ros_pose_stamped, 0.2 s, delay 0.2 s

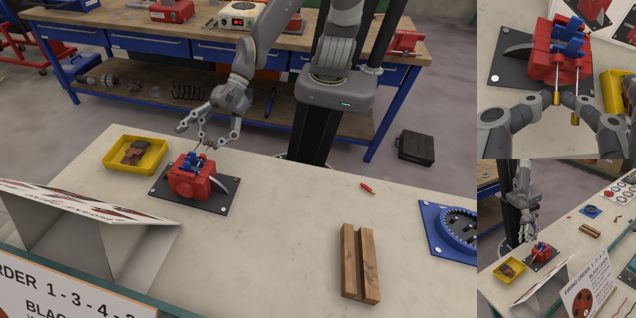R 549 -266 109, 66 -19 -73, 9 -94 33, 9, tips 0 -18 175, 30 95 176, 0 14 178, -30 99 175. Base. Camera 1037 27 610, -64 -27 -72, -38 92 0
pose: {position: {x: 0.5486, y: -0.2661, z: 0.1085}, orientation: {x: 0.924, y: 0.102, z: 0.340, w: 0.141}}
gripper: {position: 0.0087}
thumb: {thumb_x: 0.0000, thumb_y: -0.0177, thumb_z: 0.1745}
index: {index_x: 0.0303, index_y: 0.0955, index_z: 0.1763}
middle: {middle_x: 0.0000, middle_y: 0.0143, middle_z: 0.1780}
ring: {ring_x: -0.0303, ring_y: 0.0991, ring_z: 0.1750}
base: {forward: 0.0000, left: 0.0000, turn_left: 0.000}

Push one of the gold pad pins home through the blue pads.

pose: {position: {x: 0.5480, y: -0.2662, z: 0.1077}, orientation: {x: 0.923, y: 0.100, z: 0.345, w: 0.136}}
gripper: {position: 0.0113}
thumb: {thumb_x: 0.0000, thumb_y: -0.0187, thumb_z: 0.1744}
index: {index_x: 0.0303, index_y: 0.0961, index_z: 0.1758}
middle: {middle_x: 0.0000, middle_y: 0.0149, middle_z: 0.1777}
ring: {ring_x: -0.0303, ring_y: 0.0989, ring_z: 0.1751}
